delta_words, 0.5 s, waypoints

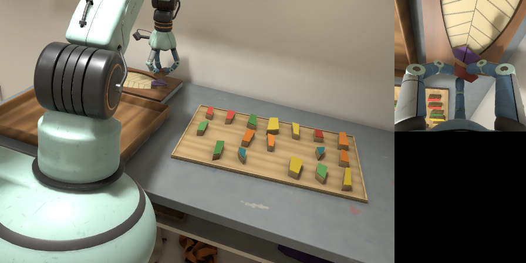R -78 511 1239, 0 100 0, 62 0 78, 24, tips 0 -21 132, 19 10 133, -16 8 133. Base. Camera 600, 5 51 86, 100 -10 0

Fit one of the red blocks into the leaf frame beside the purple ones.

R left 31 down 20 away 38 cw 1 close 15t500502499i493496495m507501497
